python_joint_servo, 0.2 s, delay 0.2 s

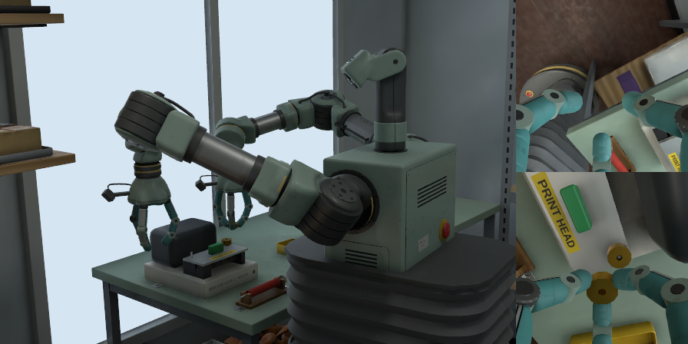R joints 111 24 -112 89 -99 92 -92, 538 -121 151, 0 0 -100, 56 -83 0, 22, tips 0 -19 145, 17 9 145, -16 10 146. L joints -53 146 52 98 -86 86 19, 506 213 197, 0 0 -100, 99 -10 0, 42, tips 0 29 147, 25 -14 147, -25 -14 147. Torso joints 304. Base. Camera -576 1279 658, 58 -79 -20, -81 -59 -3
right.servo_j([1.933, 0.424, -1.958, 1.558, -1.719, 1.613, -1.607])
right.gripper.move(0.022)
right.move_thumb(0.000, -0.019, 0.145)
right.move_index(0.017, 0.009, 0.145)
right.move_middle(-0.016, 0.010, 0.146)
left.servo_j([-0.924, 2.549, 0.905, 1.711, -1.502, 1.500, 0.324])
left.gripper.move(0.042)
left.move_thumb(0.000, 0.029, 0.147)
left.move_index(0.025, -0.014, 0.147)
left.move_middle(-0.025, -0.014, 0.147)
torso.move(0.304)
base.move(0.000, 0.000, 0.000)

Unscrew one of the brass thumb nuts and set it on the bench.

right.servo_j([1.915, 0.706, -1.980, 1.708, -1.821, 1.627, -0.653])
right.gripper.move(0.007)
right.move_thumb(0.000, -0.007, 0.140)
right.move_index(0.002, 0.001, 0.137)
right.move_middle(-0.001, 0.000, 0.138)
left.servo_j([-0.925, 2.550, 0.904, 1.710, -1.503, 1.500, 0.323])
